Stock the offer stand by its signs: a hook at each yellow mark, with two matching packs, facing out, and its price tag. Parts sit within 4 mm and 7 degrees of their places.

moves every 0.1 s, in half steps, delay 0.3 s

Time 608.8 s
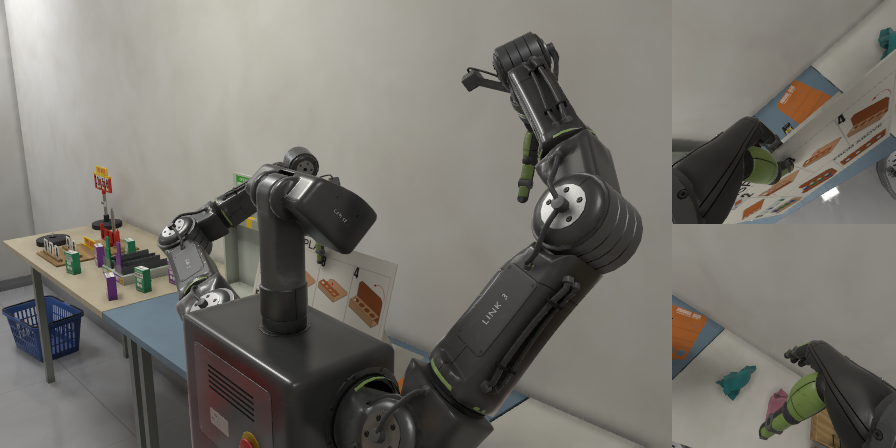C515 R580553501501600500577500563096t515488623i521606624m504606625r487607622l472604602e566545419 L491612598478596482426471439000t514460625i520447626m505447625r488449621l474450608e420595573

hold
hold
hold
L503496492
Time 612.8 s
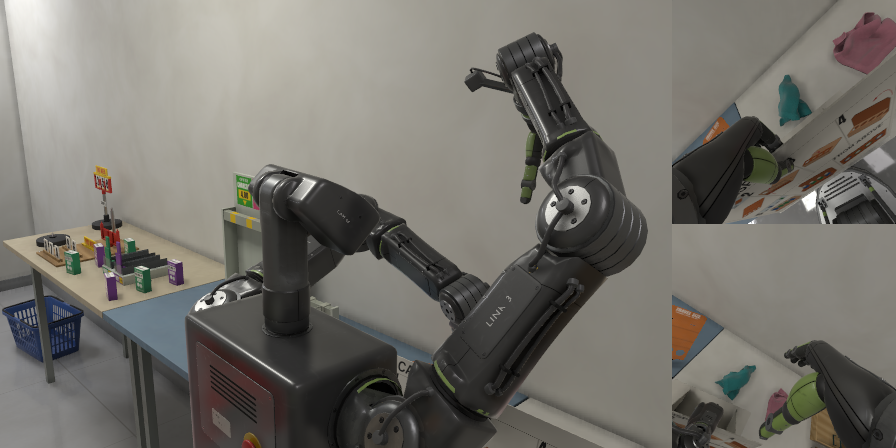C515 R581553500500600500577500563096t515488623i521606624m504606625r487607622l472604602e566545418 L560649491478596482424472442000t515460625i519447626m505446625r488449621l472450609e507577547

hold
hold
L495496503
L493496504
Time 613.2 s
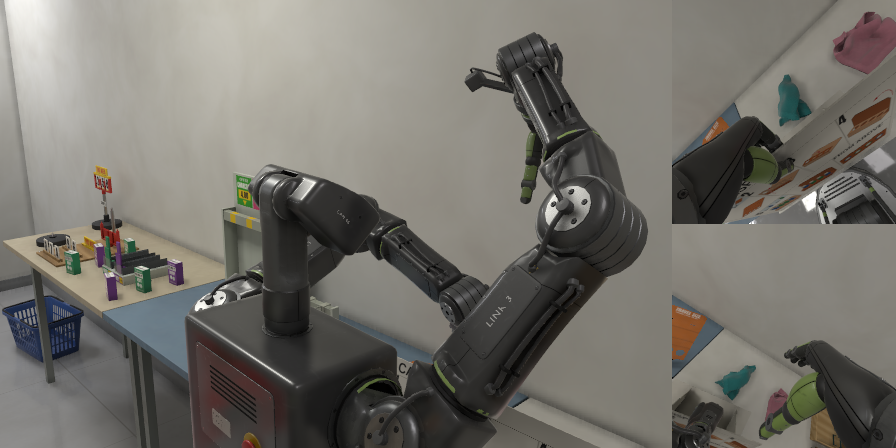C515 R581553500500600500577500563096t515488623i521606624m504606625r487607622l472604602e566545418 L561649491478596482424472442000t515460625i519447626m505446625r488449621l472450609e508578546

hold
hold
hold
L498500501
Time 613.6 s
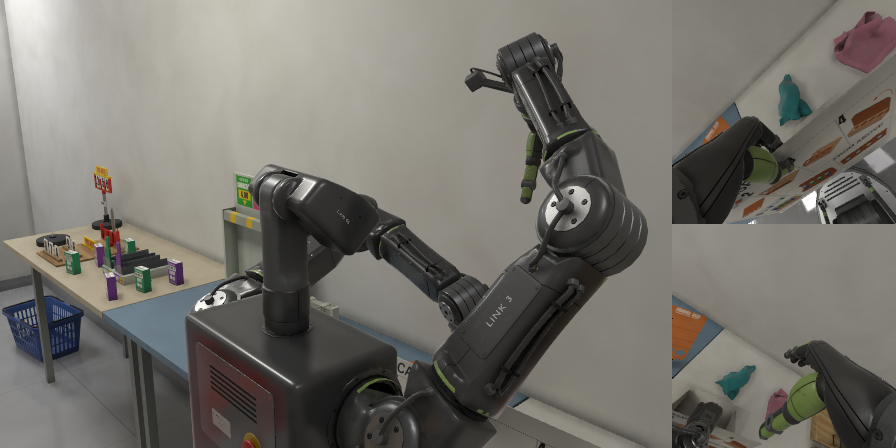C515 R581553500500600500577500563096t515488623i521606624m504606625r487607622l472604602e566545418 L560649492478596482424472441000t515460625i519447626m505446625r488449621l472450609e507578547

L502506504498500501500
L504512504496500502500
L507518510497500504500
L514518515494500505500
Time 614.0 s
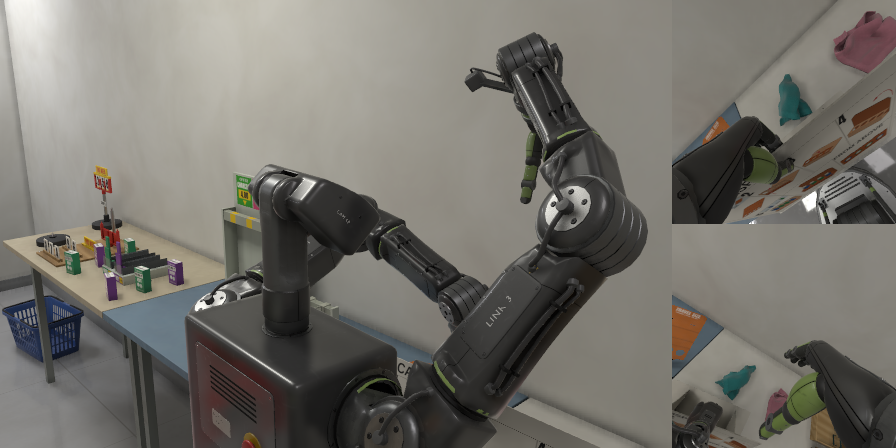C515 R581553500500600500577500563096t515488623i521606624m504606625r487607622l472604602e566545418 L560650492478596482424472442000t515460625i519447626m505446625r488449621l472450609e507578547

L519516520491500509500
L522518520490502512500
L522518520490502512500
L522518520490500512500
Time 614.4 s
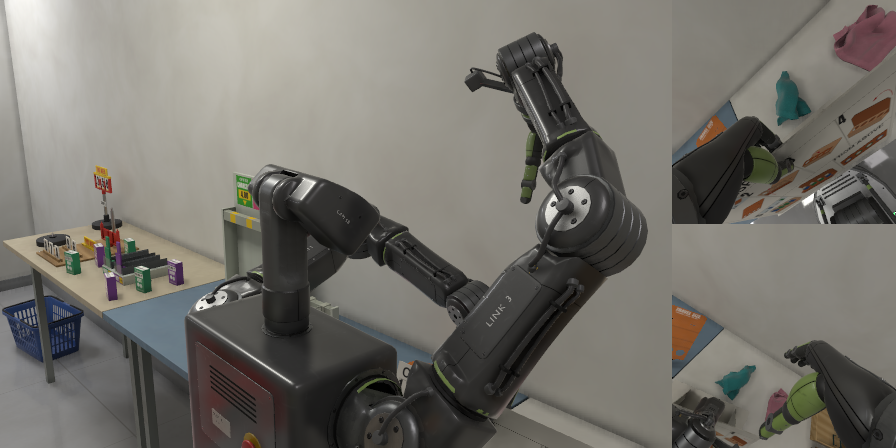C515 R581553500500600500577500563096t515488623i521606624m504606625r487607622l472604602e566545418 L563653494475594478425467443000t514460625i519447626m505446625r488449621l472450609e508581548

L522516522490500512500
L520512521489500510500
L515510517491500509500
L511508512495500507500e506508495
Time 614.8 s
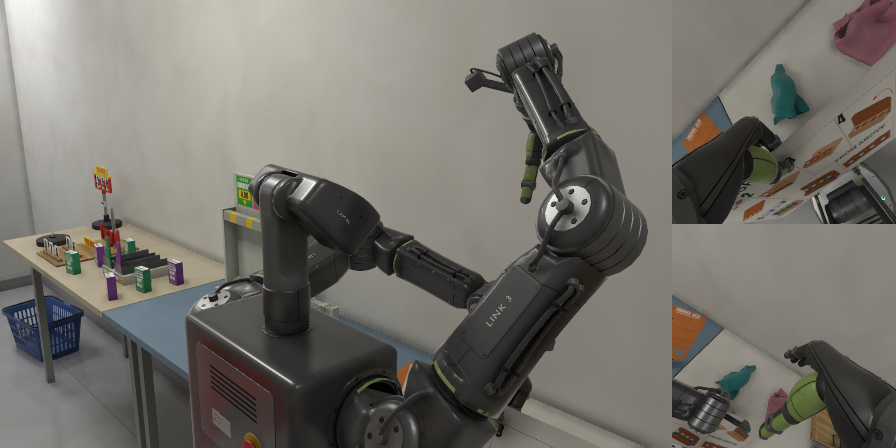C515 R581553500500600500577500563096t515488623i521606624m504606625r487607622l472604602e566545418 L569657499466590471429456446000t515460625i519447626m505446625r488449621l472450609e509588550

L506508508497500504500t502480492i500514494m500503498r500501500l501500500e504504496
L504508507
Lt500478492r500501499
hold
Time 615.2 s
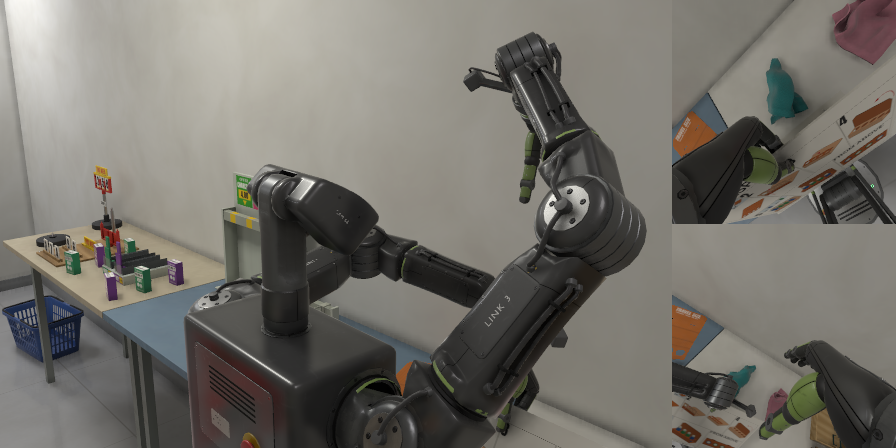C515 R581553499500600500577500563096t515488623i521606624m504606625r487607622l472604602e566545418 L572659502460585466431448449000t514462625i519449626m505447625r488450621l472450609e511592550

Lt501478491i500511495m500501499
L498498501500500500500
hold
hold
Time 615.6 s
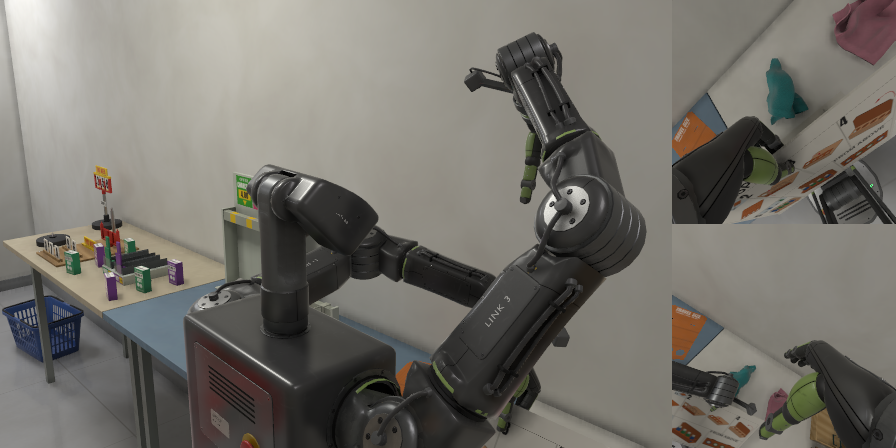C515 R581553499500600500577500563096t515488623i521606624m504606625r487607622l472604602e566545419 L572659502460585466432448449000t514463625i519450625m505449623r488451620l473450609e511592550

hold
hold
L497496499
hold
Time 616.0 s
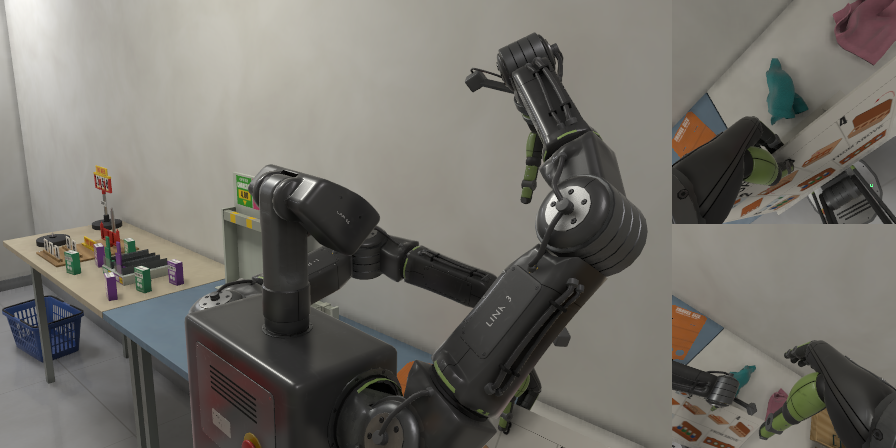C515 R582553500500600500577500563096t515488623i521606624m504606625r487607622l472604602e566545419 L572659502460585465432447450000t514461625i519448626m504448623r488450621l473450609e511592550

Lt502480492m500503499
hold
L496498500t502485495i500510496m500502499
L496502500t500495499i500503499m500501500r500501500
L496506500t500501500i500499500m500499500r500499500l500499500
Lt500503500i500496500m500496500r500496500l500496500
